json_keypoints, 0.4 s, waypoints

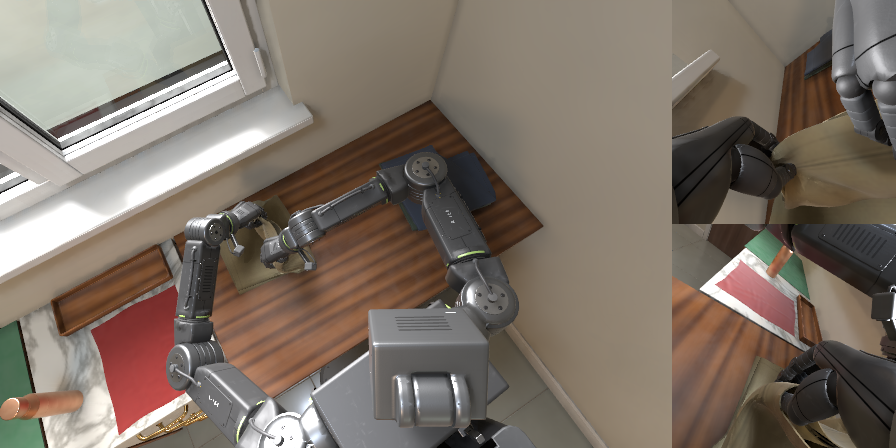R 454 75 149, 2 3 -100, 40 92 3, 0, tips 12 42 100, 19 52 106, 4 53 106, -11 46 102, -23 46 92. L 586 62 149, 4 -10 -99, -35 93 -11, 0, tips 17 -42 100, 17 -55 106, 4 -46 103, -10 -45 102, -23 -46 92. Base. Camera 125 51 1068, 34 -17 -93, -56 -83 -5
{"right": {"points": [451.5, 71.8, 268.8, 449.7, 66.1, 148.5, 457.6, 84.4, 149.2], "thumb": [11.7, 41.8, 100.0], "index": [18.8, 51.9, 105.8], "middle": [3.7, 53.0, 105.8], "ring": [-10.8, 45.8, 102.5], "little": [-23.4, 46.4, 91.8]}, "left": {"points": [581.8, 74.3, 267.9, 582.9, 71.5, 147.5, 589.8, 52.9, 149.7], "thumb": [16.7, -42.3, 100.3], "index": [17.1, -54.5, 105.9], "middle": [3.7, -45.8, 103.2], "ring": [-10.3, -45.1, 102.0], "little": [-23.3, -46.3, 91.8]}, "base": [0.0, 0.0, 0.000]}

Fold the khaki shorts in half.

{"right": {"points": [450.7, 68.5, 269.5, 449.0, 63.2, 149.2, 457.0, 81.5, 149.9], "thumb": [17.1, 63.6, 86.5], "index": [16.5, 30.8, 96.6], "middle": [4.1, 40.0, 99.8], "ring": [-10.6, 45.2, 101.9], "little": [-23.3, 46.4, 91.8]}, "left": {"points": [581.2, 71.0, 268.7, 582.3, 68.6, 148.3, 589.3, 50.0, 150.4], "thumb": [17.9, -64.6, 85.4], "index": [16.7, -30.6, 95.8], "middle": [3.7, -40.8, 100.6], "ring": [-10.1, -45.7, 102.0], "little": [-23.1, -47.1, 91.8]}, "base": [1.2, 22.3, 0.000]}
